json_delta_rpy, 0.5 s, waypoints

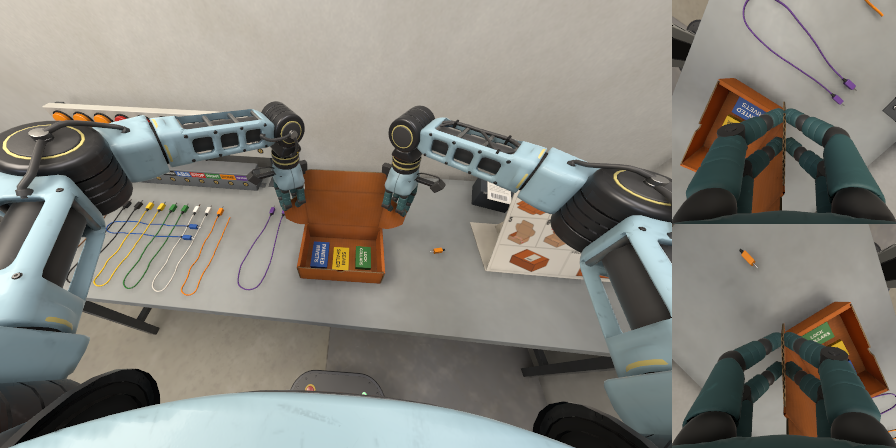R 537 -135 195, -4 -9 -99, -84 54 -2, 0, tips 19 -7 131, 19 5 131, -19 6 130, -19 -6 131. L 537 154 195, -4 8 -100, 85 53 1, 0, tips 19 7 131, 19 -6 130, -19 -6 132, -19 7 131. Base. Head 4 53. Camera 130 5 655, 60 4 -80, 6 -100 0

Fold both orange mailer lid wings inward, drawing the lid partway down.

{"right": {"position": {"x": -11.5, "y": 11.9, "z": 0.1}, "rotation": {"roll": 0.3, "pitch": -0.1, "yaw": -24.4}, "thumb": {"thumb_x": 0.0, "thumb_y": 21.1, "thumb_z": -12.3}, "index": {"index_x": 0.0, "index_y": -30.8, "index_z": -21.6}, "middle": {"middle_x": 0.0, "middle_y": -27.9, "middle_z": -19.0}, "ring": {"ring_x": 0.0, "ring_y": 28.6, "ring_z": -19.2}}, "left": {"position": {"x": -11.8, "y": -11.7, "z": 0.3}, "rotation": {"roll": -0.1, "pitch": 0.1, "yaw": 24.5}, "thumb": {"thumb_x": 0.0, "thumb_y": -19.4, "thumb_z": -10.8}, "index": {"index_x": 0.0, "index_y": 27.2, "index_z": -18.4}, "middle": {"middle_x": 0.0, "middle_y": 31.5, "middle_z": -21.7}, "ring": {"ring_x": 0.0, "ring_y": -27.8, "ring_z": -18.6}}, "head": {"pan": 0.1, "tilt": 0.0}}
